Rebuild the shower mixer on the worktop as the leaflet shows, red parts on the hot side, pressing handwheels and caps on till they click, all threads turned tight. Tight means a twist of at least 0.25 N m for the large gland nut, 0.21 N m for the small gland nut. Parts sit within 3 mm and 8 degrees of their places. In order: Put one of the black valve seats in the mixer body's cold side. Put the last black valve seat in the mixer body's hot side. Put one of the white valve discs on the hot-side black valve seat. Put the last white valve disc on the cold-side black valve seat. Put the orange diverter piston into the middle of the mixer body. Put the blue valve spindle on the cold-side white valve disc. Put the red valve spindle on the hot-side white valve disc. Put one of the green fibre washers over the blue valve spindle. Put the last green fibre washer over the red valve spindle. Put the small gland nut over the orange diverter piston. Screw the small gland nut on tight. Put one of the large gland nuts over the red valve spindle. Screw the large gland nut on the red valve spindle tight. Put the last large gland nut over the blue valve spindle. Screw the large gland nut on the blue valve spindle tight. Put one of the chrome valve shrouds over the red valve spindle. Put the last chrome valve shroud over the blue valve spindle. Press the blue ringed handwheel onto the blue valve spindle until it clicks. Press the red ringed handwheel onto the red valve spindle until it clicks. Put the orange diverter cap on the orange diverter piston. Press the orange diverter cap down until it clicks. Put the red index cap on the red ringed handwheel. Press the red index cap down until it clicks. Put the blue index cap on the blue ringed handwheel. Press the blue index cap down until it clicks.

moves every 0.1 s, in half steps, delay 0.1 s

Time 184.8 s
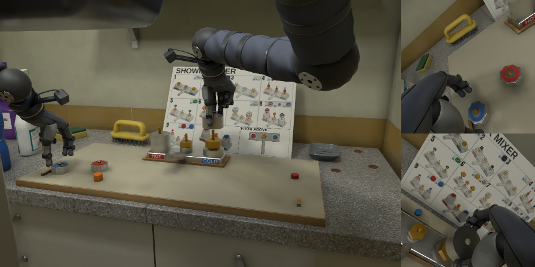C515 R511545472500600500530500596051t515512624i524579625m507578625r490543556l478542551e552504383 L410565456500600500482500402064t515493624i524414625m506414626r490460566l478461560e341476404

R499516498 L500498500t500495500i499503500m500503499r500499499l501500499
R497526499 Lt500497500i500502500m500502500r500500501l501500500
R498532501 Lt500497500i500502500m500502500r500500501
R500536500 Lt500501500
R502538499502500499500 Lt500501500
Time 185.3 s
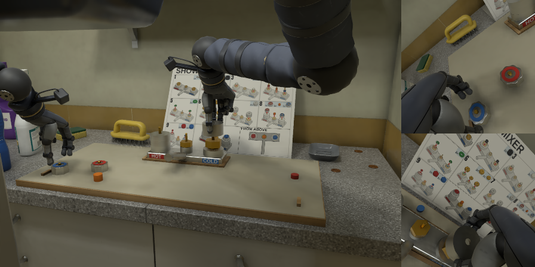C515 R511551472500600500530500596051t515512624i524579625m507578625r490543556l478542551e551505382 L410565456500600500482500402056t515488624i524418625m506417625r490460566l479461559e341476404

R502534499
R501526497
R500516500
R500510500
R498504501
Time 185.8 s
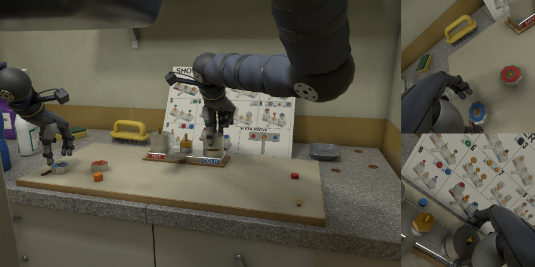C515 R511559472500600500530500596051t515512624i524579625m507578625r490543556l478542551e549508380 L410565456500600500482500402056t515489624i524418625m506418625r490460566l479461560e341476404

hold
hold
hold
R502500499t501506500i500497500m500498500 L500508500t500495500i500505500m500505500
R502502499t500501500i500499500m500499500 L500516500
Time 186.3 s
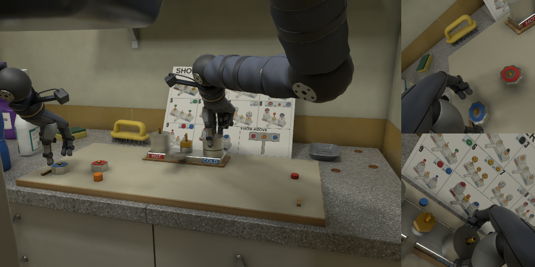C515 R511560472500600500530500596052t515512624i524579625m507578625r490543556l478542551e548508380 L410565456500600500482500402056t515489624i524418625m506418625r490460566l479461560e341476404

Rt500499500i500502500m500502500 L500526500t500495500i500505500m500505500
Rt500497500i500503500m500503500 L500530500t500496500i500505500m500505500
Rt500497500i500504500m500504500 L502524499t500496500i500505500m500505500
R500498500t500493500i500508500m500508500r500499502l500499501 L500512500t500496500i500505500m500504500
R499484498500504500500t500495500m500508500r500496503l501497503 L500504500t500496500i500505500m500505500
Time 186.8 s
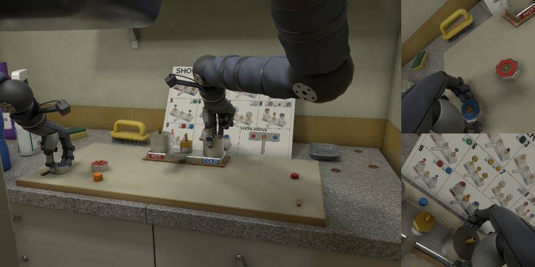C515 R511560472500600500530500596060t515508624i524583626m507583625r490543556l478542551e549508380 L410572456500600500482500402040t515482624i524427625m506427625r490460566l479461560e343479404

R505468496500508500500r500499505l501498505e510490505 Lt500501500i500501500
R524458483500516500500r500499504 Lt500494499i499503499m500502499
R547462469500524500500i499501500r500501505l500500502 Lt501479495i499509497m500507497r500500498l500500498
R567488456500526500500l500501503 Lt503465489i498516496m500513495r500500497
R583514446500526500500r500500502 L502496499t503464487i498517495m500516494r500500497l500500497
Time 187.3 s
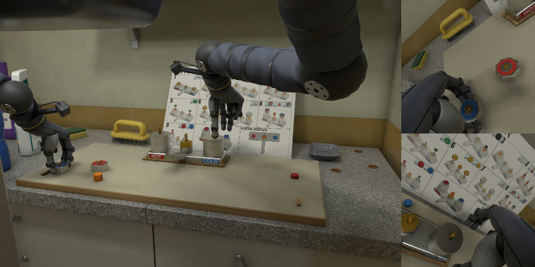C515 R518552467500600501543499590070t515504624i524589626m507589625r490541563l478539556e553507378 L410572456500600500482500402035t515479624i524429625m506429625r490460565l479461558e343480404

R588528443498528501500r500500502l500500502 L502488499500502500500t503465488i498519495m500517494r500500497
R588530443498528501500l500500501e542500443 L506476500500504500500r500500497l501499498
R586528443500526500500r500499501e542496443 L520464504500508500500r500500497l501499498
R584528444500526500500r500499501l501500501e538496443 L541458507500514500500r500500497l500499498
R584530444500528500500e532496445 L570460512500516500500
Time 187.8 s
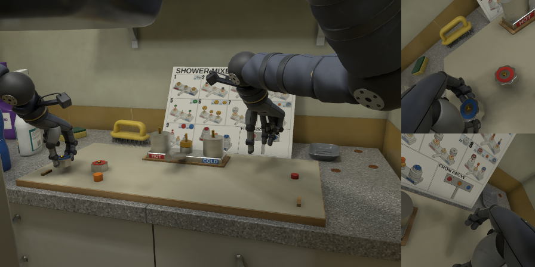C515 R542559452500600501564500577071t515504624i523589626m507590625r490540565l478540559e564508363 L413566456500600500478500403033t515478624i525430625m507429625r490460560l479460555e343478405

R583532446500528500500e527494449 L594468515500514500500t504465488r500499497l500500498
R568534458499526498500 L605474517500514500500
R547532471499526498500 L608478518500516500500l500499498e565520554
R522524484500518500500 L606478519500516500500e569516555
R504514494500508500500 L605478517500516500500r499499499l500499499e572516550
